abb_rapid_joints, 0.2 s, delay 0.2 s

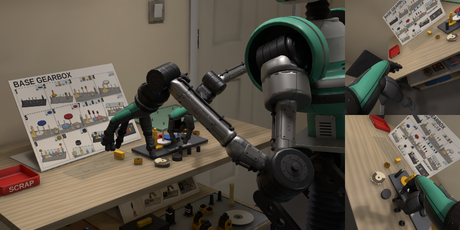R joints 81 26 -96 108 36 -67 72, 462 55 55, 0 1 -100, 92 38 0, 6, tips 16 32 123, 16 64 124, 6 43 73, -10 40 65, -21 39 59. L joints -21 33 58 134 64 -91 -8, 315 456 174, 0 0 -100, -100 0 0, 96, tips 15 12 123, 21 -106 124, 4 -106 125, -13 -107 122, -28 -104 102. Torso joints 231. Base. Camera -413 1284 580, 57 -77 -28, -80 -59 0
T_ROB_R: MoveAbsJ [81.0,25.6,-96.3,108.0,35.7,-66.6,72.2], vmax, fine, tool0;
T_ROB_R: g_MoveTo 6.5;
T_ROB_R: Set_thumb [15.5,32.2,122.9];
T_ROB_R: Set_index [16.0,63.8,124.3];
T_ROB_R: Set_middle [6.2,43.4,73.0];
T_ROB_R: Set_ring [-9.9,40.2,64.5];
T_ROB_R: Set_little [-21.3,39.1,58.6];
T_ROB_L: MoveAbsJ [-21.4,33.0,58.4,134.2,63.6,-91.4,-7.6], vmax, fine, tool0;
T_ROB_L: g_MoveTo 96.0;
T_ROB_L: Set_thumb [15.0,12.0,123.1];
T_ROB_L: Set_index [21.1,-105.7,124.2];
T_ROB_L: Set_middle [4.0,-106.2,125.3];
T_ROB_L: Set_ring [-12.6,-106.9,121.5];
T_ROB_L: Set_little [-28.2,-104.4,102.2];
Set_torso [231.5];
Set_base [0.0,0.0,0.0];

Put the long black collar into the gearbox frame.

T_ROB_R: MoveAbsJ [79.5,24.9,-97.3,106.1,34.1,-65.7,72.1], vmax, fine, tool0;
T_ROB_R: g_MoveTo 12.9;
T_ROB_R: Set_thumb [14.5,27.2,123.9];
T_ROB_R: Set_index [15.0,66.8,125.3];
T_ROB_R: Set_middle [6.2,43.4,74.0];
T_ROB_R: Set_ring [-9.9,40.2,66.5];
T_ROB_R: Set_little [-21.3,39.1,59.6];
Set_base [-0.1,-0.1,0.0];
